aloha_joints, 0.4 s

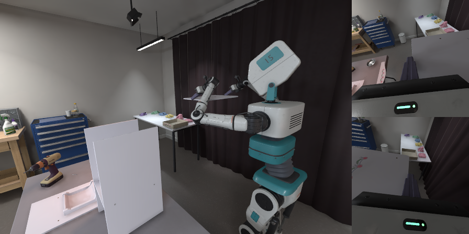R joints 101 48 -59 104 55 -92 -132, 610 -271 583, 86 -8 -50, -7 -100 4, 0. L joints 88 24 -42 101 35 -106 -136, 619 163 580, 87 3 -50, 2 -100 -3, 0. Torso joints 401. Base. Camera -349 988 703, 81 -54 -22, -56 -83 -3
[1.538, 0.411, -0.735, 1.756, 0.615, -1.855, -2.382, 0.00, 1.760, 0.840, -1.037, 1.819, 0.963, -1.607, -2.304, 0.00, 0.401, 0.000, 0.000, 0.000]

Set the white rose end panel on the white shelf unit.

[1.531, 0.394, -0.720, 1.774, 0.643, -1.823, -2.375, 0.00, 1.755, 0.830, -1.020, 1.839, 0.995, -1.571, -2.296, 0.00, 0.401, 0.019, 0.000, -0.014]
